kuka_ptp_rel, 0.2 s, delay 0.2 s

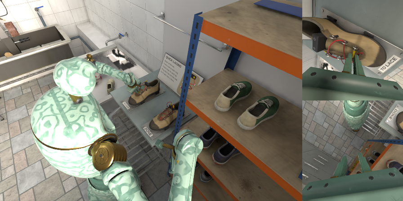R joints 124 96 -91 132 -126 151 -155, 235 -423 289, -12 12 -99, 71 71 0, 34. L joints 68 50 -80 115 80 -104 -160, 466 219 85, 35 17 -92, -91 -17 -38, 7. Torso joints 337. Base. Camera 29 -574 974, 39 54 -74, 80 -60 -2

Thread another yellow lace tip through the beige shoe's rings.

L: PTP_REL {A1 -0.09, A2 0.13, A3 0.16, A4 -0.01, A5 0.06, A6 0.46, A7 -0.50}
L: GRIP(0.0)
